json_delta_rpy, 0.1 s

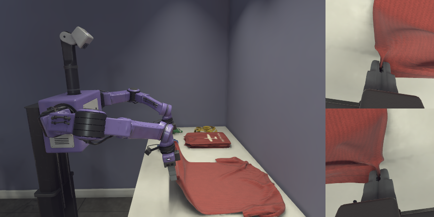R 534 -200 968, 16 0 -99, 1 -100 0, 4. L 533 222 968, 17 0 -99, 0 -100 0, 4. Base. Camera 528 -1051 1456, -3 98 -21, 100 3 -3

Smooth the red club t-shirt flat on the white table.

{"right": {"position": {"x": -12.4, "y": 0.1, "z": -11.2}, "rotation": {"roll": 0.0, "pitch": 1.0, "yaw": 0.0}, "grip": 0.02}, "left": {"position": {"x": -12.8, "y": 0.0, "z": -11.1}, "rotation": {"roll": 0.1, "pitch": 1.0, "yaw": -0.1}, "grip": 0.01}}
